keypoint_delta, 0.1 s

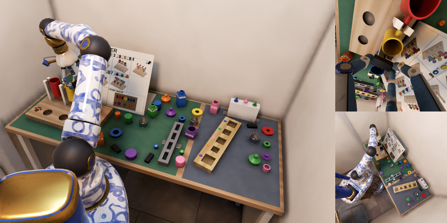R -385 654 955, 24 97 4, 33 -12 94, 33, tips 0 -52 147, 8 6 148, -8 6 148. Base. Camera 838, 3 66 75, 100 -5 0

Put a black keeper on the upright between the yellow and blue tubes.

R506505503505498510496503482t500509500i498494498m503495498 B500500500
